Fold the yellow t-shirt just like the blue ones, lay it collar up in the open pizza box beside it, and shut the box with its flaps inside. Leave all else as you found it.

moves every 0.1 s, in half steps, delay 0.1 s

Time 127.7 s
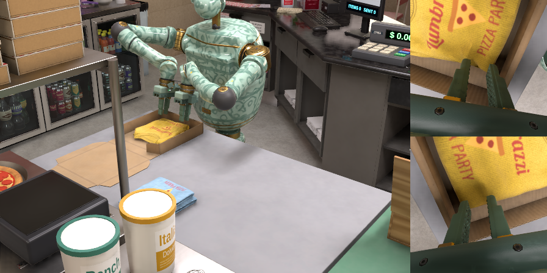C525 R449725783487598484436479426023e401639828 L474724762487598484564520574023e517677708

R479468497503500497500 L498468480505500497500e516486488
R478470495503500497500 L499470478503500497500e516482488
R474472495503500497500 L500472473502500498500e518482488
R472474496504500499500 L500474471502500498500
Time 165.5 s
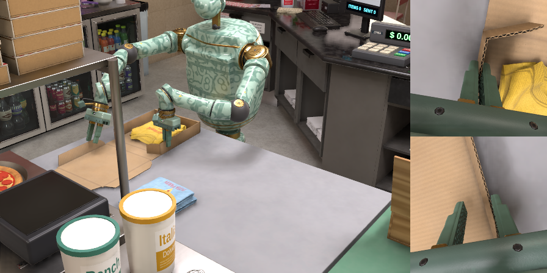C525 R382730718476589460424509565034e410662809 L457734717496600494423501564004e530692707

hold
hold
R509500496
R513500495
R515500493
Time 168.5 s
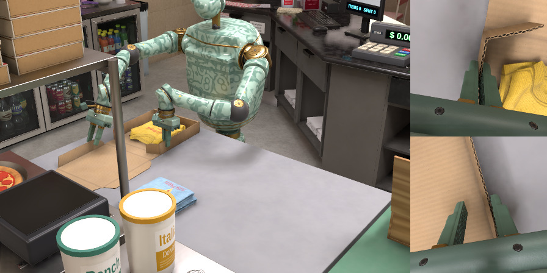C525 R382732719471589465424501565033e413662806 L457734718495600494424500564004e530692708

R497498503
R498498500500500502500
hold
R502498502500500500500
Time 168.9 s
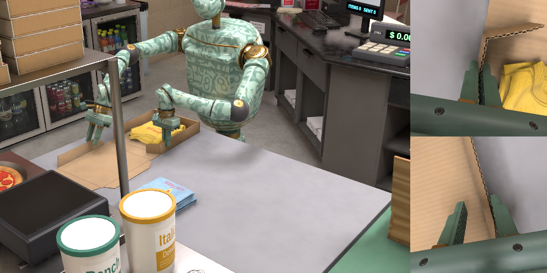C525 R381732719470589465424500565033e413662806 L457734718495600494424500564004e530692708

hold
R502498502500500500503
R502500500
R500500500500500500507
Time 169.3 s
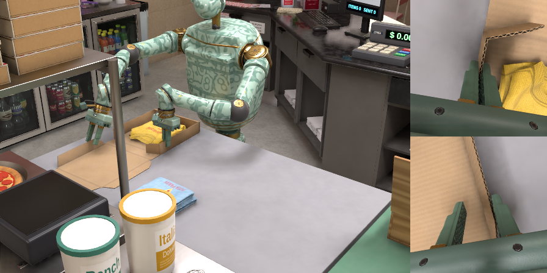C525 R381732719470589466424500565037e413662806 L457734718495600494424500564004e530692708

R500502502
R500504502500500500508
R500506502 L500498500502502500500
R500504502500500500506
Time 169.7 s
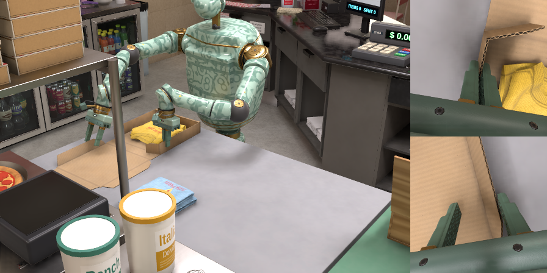C525 R381733719470589466424500565051e413663806 L457733718495600494424500565003e530692708

R500504502
R498504500 L500500502500502500500
hold
hold
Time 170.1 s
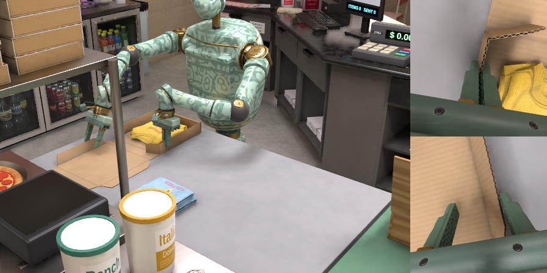C525 R381734719470589466424500565057e413663806 L457734717495600495424500565003e530692708

hold
R502498500
R506496499500500500497
R509492494
R512490491
R512490491500500500497
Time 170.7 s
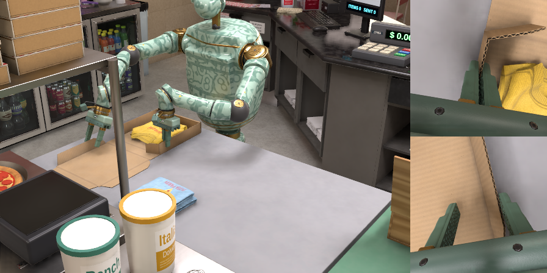C525 R382733718471589466424500565055e414663805 L457734717495600495424500565003e530692708

R514488489
R516490488498500500497
R518492488
R518494488500500500497
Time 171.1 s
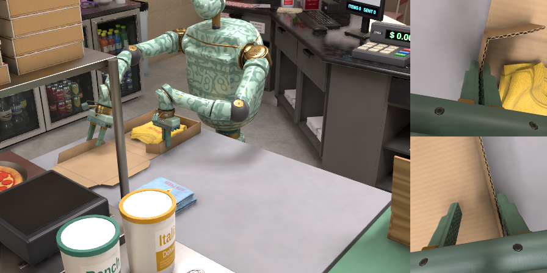C525 R384731716470589465424500565049e415662803 L457734717495600495424500565003e530692708

R517498486
R521502485500500498500
R522504487
R520508487500500498497
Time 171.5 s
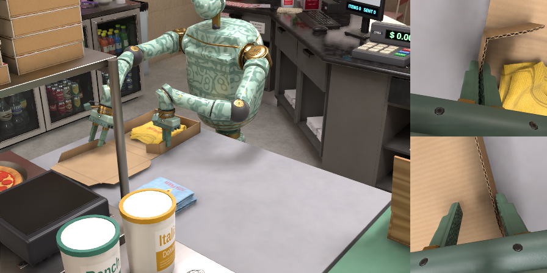C525 R387731714470589466424499565047e418663801 L457734717496600495424500565004e530692707

R520510487500500498496
R518514490
R517516492
R513518495
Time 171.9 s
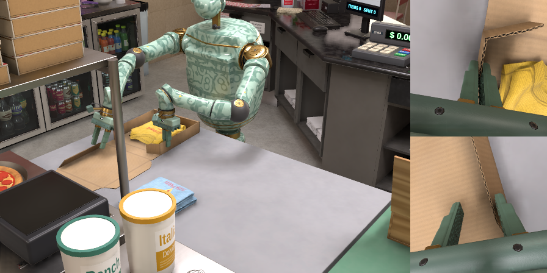C525 R389733711470589466424499565044e421665799 L457734717496600494424500565004e530692708

R509518496
R506516499
R504514499
hold
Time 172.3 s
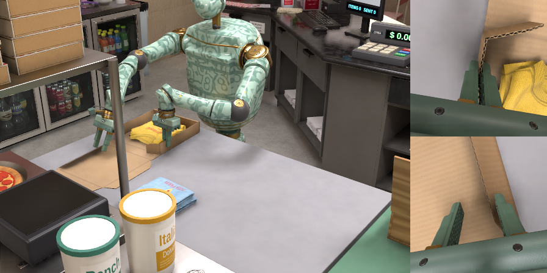C525 R391735710470589466424499565043e422667798 L457734717496600495424500565004e530692708

hold
hold
R499502504
R497496505
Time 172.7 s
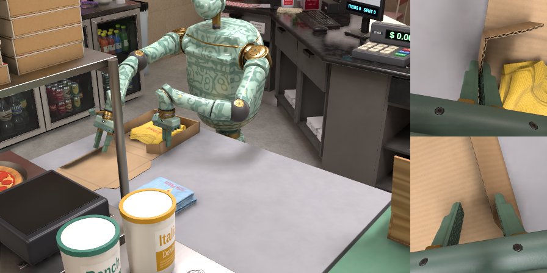C525 R391735710470589466424500565043e422667798 L457734717496600495424500565004e530692708

R494488508
R492484510e486480509
R487484515e482478512
R482486518
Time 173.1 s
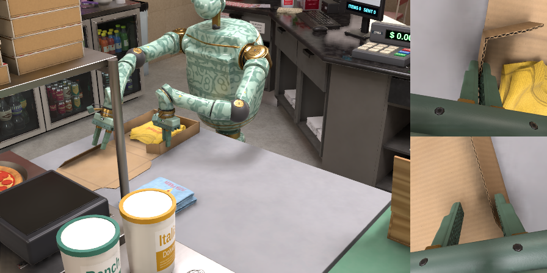C525 R389732712470589466424500565043e419663800 L457734717496600495424500565004e530692707

R480492521
R478498521500500500503
R478502519 L500498502
R476506520
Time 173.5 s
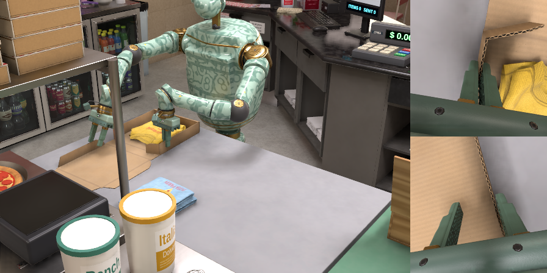C525 R384732716470589466424500565047e415662804 L457734718495600495424500565004e530692708

R480508519
R484506518
R489504513
R494502508
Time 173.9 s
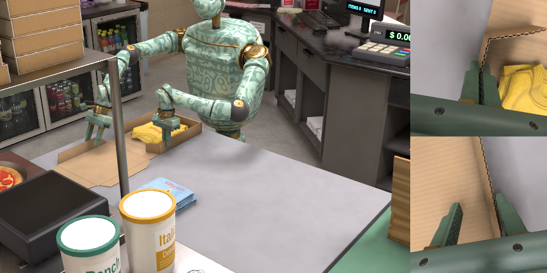C525 R380733720470589466424500565046e412662806 L457733718495600495424500565003e530692708

R498502502
hold
hold
hold
R500498502500500498500
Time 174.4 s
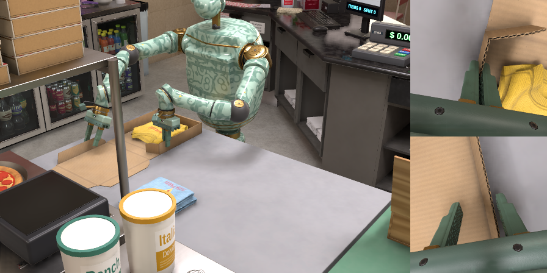C525 R380734720470589466424500565046e412663806 L457734718495600495424500565003e530692708

R501500504497500495497
R499502506496500491500
R497504507493500489500
R495506507493500487497
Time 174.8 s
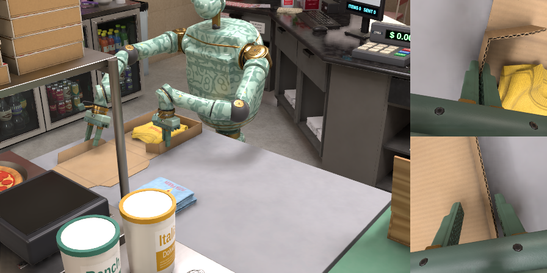C525 R379734721475590463424506565043e410664809 L457734718495600495424500565003e530692708

R498506509493498487500
R496504509493498485497
R497504507491500486500
R495504507493500487497
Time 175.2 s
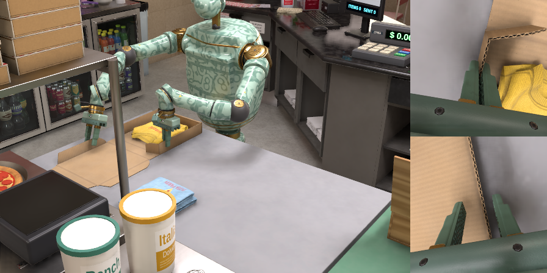C525 R378735722485589458425518564037e408666812 L457734718495600495424500565003e530692708

R499502506494500491500
R499500504496500493497
R501502504497500495500
R500500502498500498497
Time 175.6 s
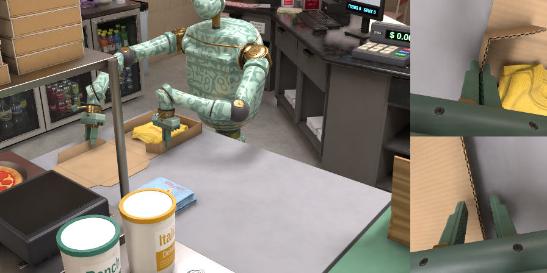C525 R378736723490589455426524563031e406668814 L457734718495600495424500565003e530692708

R500498502500500500500
R500498502500500500497
hold
R500500500500500500497
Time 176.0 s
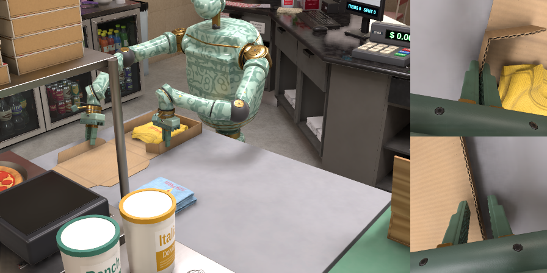C525 R378736723490589455426524563025e406668815 L457734718495600495424500565003e530692708

hold
R502498500500500500497
hold
R500498502500500500496
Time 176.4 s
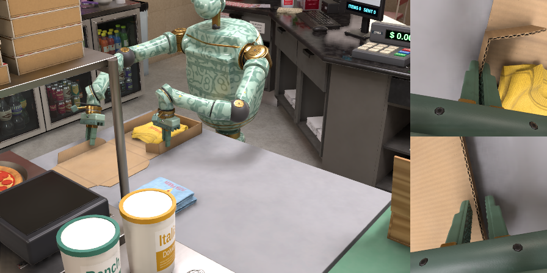C525 R378736723490589455426524563019e406668814 L457734718495600495424500565003e530692708

hold
R500498502500500500496
hold
R500498500500500500497
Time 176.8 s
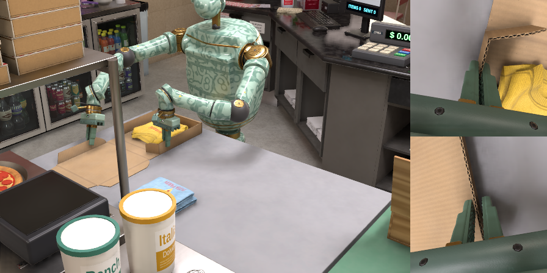C525 R378736723490589455426524563011e406668815 L457734718495600495424500565003e530692708

hold
R502500500500500500497
hold
R500500502
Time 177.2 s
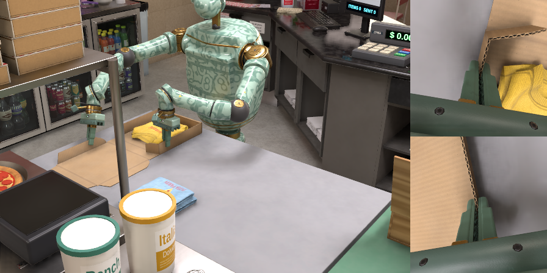C525 R378736723491589455426525563002e406668814 L457734718495600495424500565003e530692708

hold
hold
R500498502498500502500
R500494502497500505500
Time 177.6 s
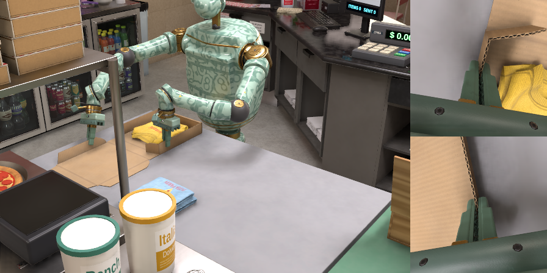C525 R378736723490588454426524563002e406668815 L457734718495600495424500565003e530692708

R500488502494500508500
R500484502490500508500e484474520
R501482504488500511500e484470522
R503480503488500511500
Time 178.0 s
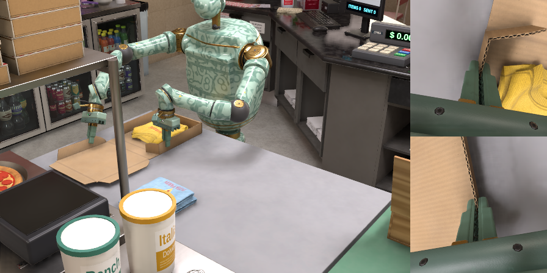C525 R378733724485585449425524561002e403664819 L457733718495600495424500565003e530692708

R503480503486500511500
R503482505488500511500 L502500502500500498500
R503482505488500511500
R505480505488500511500
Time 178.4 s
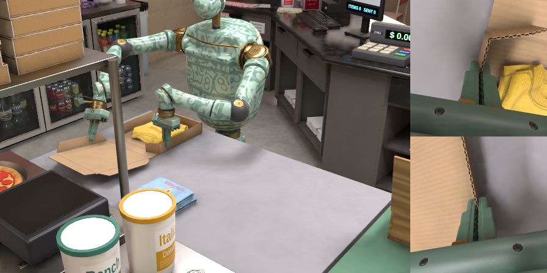C525 R379730724478578442423523560002e400659823 L457733718495600495424500565003e530692708

R505482505488500509500
R505484505489498507500
R505490503493498506500
R504492501e499492504
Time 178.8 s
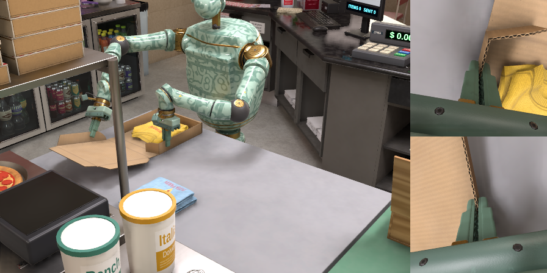C525 R380727725474572436422523558002e399657827 L457733718495600495424500565003e530692708

R504496501498500502500e500492500
R504496501498500500500
R502498502 L500500500
hold
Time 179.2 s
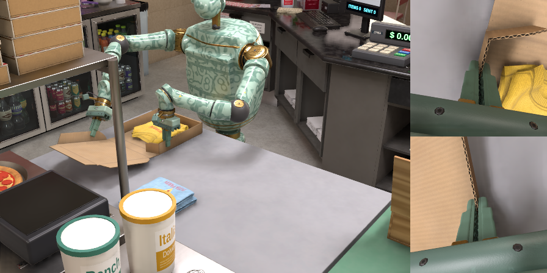C525 R380727725474572435422523558002e399656827 L457733718495600495424500565003e530692707

hold
L500500500498498500510
L500500500498498500504
hold
L500498502500500500510
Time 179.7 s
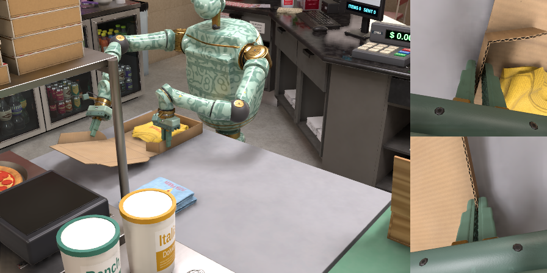C525 R380727725474572435422523558002e399656827 L457734718495600495424500565004e530692707

hold
hold
R500498500 L502496500500500500511
L500490500
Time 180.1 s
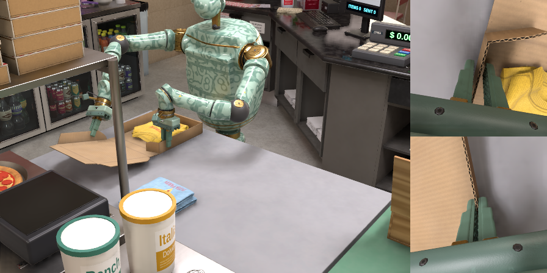C525 R380727725474572436422523558002e399656827 L457733718495600495424500565025e530692707

L500478498498500502504
L496458493497500507500
L493442487498500509503
L486442472497500513500
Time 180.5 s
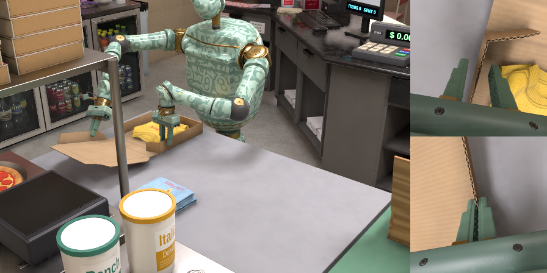C525 R380727725474572436422523558002e399656827 L456727716492599494424498565032e530687705

L480454457498500517500
L478466448498500517500e506504501
L477474442497498515503
L474480440498498517500
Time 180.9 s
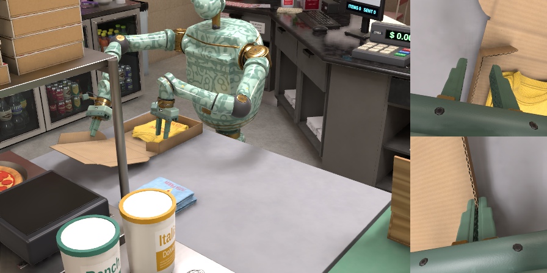C525 R380727725474572436422523558002e399656827 L452718707481598492424491565035e531686705

L472486439498498517500
L470494437496498519500
L468500440496498519503
L467508442496498519500
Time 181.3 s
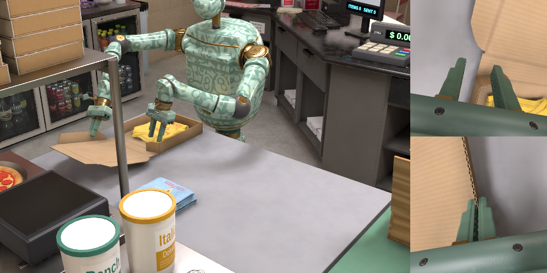C525 R380727725474572436422523558002e399656827 L445716694469595490425482564038e530688706

L465516444499498521500
L466526448499496521500
L464530451498496519500
L468532460498496517500
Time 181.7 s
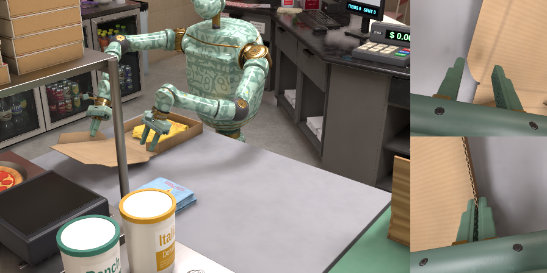C525 R380727725474572436422523558002e399656827 L438719682456589489427472562038e528691708

L474530467497496515500
L481522478498498511500
L489514488497498507500
L495506495
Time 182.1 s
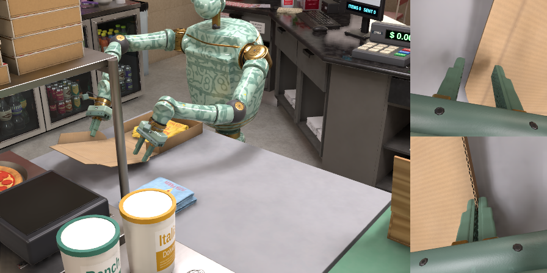C525 R380727725474572436422523558002e399656827 L433725675449585487428466561038e526693710

hold
hold
hold
L500502502
L499504504
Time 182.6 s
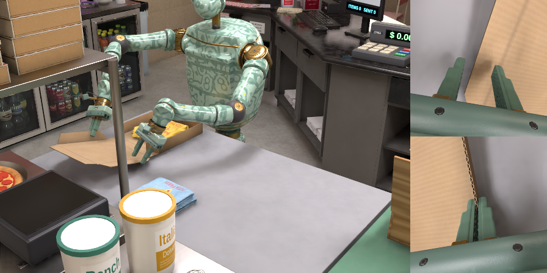C525 R380727725474572436422523558002e399656827 L432726675448585486428466561038e526694710

L495508507
L492510508
L488510509
L488508511
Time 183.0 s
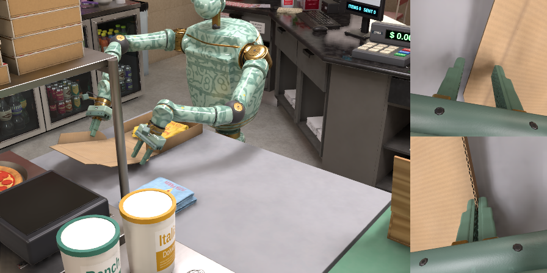C525 R380727725474572436422523558002e399656827 L431728676448585486428466561038e525694711

L488504511
L490502510
L492500508
L494500508
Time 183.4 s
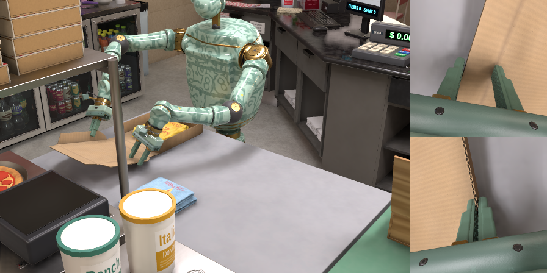C525 R380727726474572436422523558002e399656827 L429729677449585486428467561039e523695712

hold
hold
hold
R503498497500498498497
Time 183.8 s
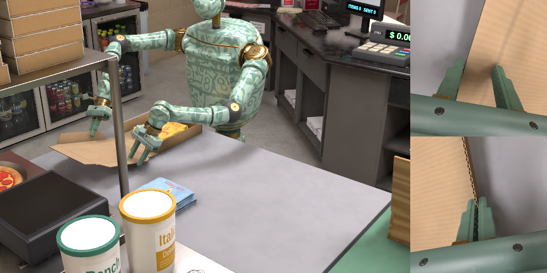C525 R379727726473572436422523558002e399656827 L428729678449585486428467561039e523695712

R503502495502498498500 L497498505
R503506495505500495500 L495498505
R501508496506500492504 L494498508500502500500
R501510494506498492500 L494498508498502498500
